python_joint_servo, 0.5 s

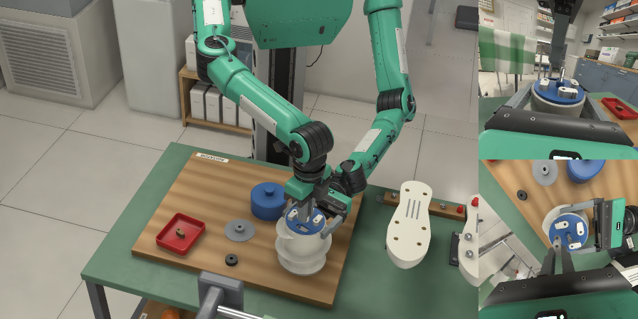R joints 89 7 -90 35 -90 88 -13, 811 -123 206, 0 1 -100, -66 75 1, 13. L joints 40 4 -45 66 96 -9 114, 778 -111 142, 68 -73 0, -73 -68 0, 99. Torso joints 655. Base. Camera 1753 -401 1184, -76 10 -64, 14 99 -1
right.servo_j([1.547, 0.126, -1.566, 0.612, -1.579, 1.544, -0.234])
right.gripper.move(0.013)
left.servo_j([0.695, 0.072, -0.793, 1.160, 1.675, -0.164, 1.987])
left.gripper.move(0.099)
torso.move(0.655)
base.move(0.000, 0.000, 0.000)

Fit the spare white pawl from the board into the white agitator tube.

right.servo_j([1.525, 0.125, -1.572, 0.610, -1.589, 1.516, -0.235])
right.gripper.move(0.000)
left.servo_j([0.697, 0.073, -0.796, 1.156, 1.675, -0.167, 1.989])
left.gripper.move(0.080)
